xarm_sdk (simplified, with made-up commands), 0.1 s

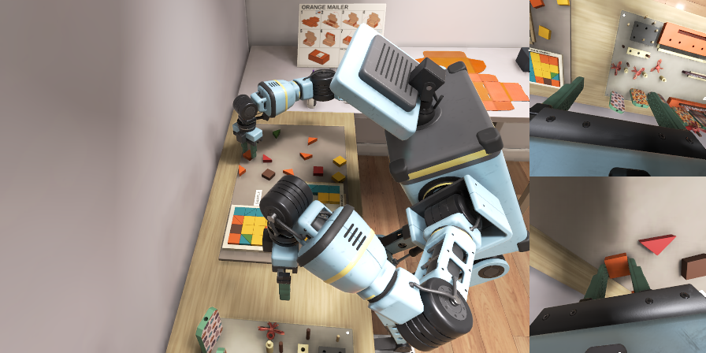R 643 -246 836, 0 0 -100, -81 59 0, 35. L 451 435 1124, 0 0 -100, 0 100 0, 110. Base. Camera 418 873 1831, 11 -70 -70, -99 -11 -4
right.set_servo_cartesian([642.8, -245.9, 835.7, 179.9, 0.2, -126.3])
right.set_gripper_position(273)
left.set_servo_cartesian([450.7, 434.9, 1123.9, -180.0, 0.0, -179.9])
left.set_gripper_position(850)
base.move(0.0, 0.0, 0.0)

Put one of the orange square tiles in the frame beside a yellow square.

right.set_servo_cartesian([636.0, -240.5, 846.7, 179.9, 0.2, -125.3])
right.set_gripper_position(204)
